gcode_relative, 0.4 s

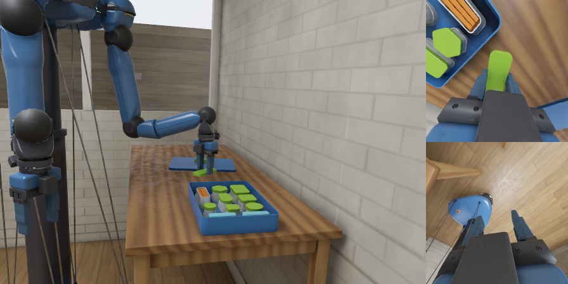R 325 -398 106, 0 0 -100, 0 -100 0, 62. L 457 272 85, 0 0 -100, -94 33 0, 41. Base. Camera 931 -890 434, -35 92 -18, 93 36 4

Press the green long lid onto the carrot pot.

T2 G91 G1 X17.3 Y-46.3 Z0.8 A-0.3 B0.1 C16.7 S31.4
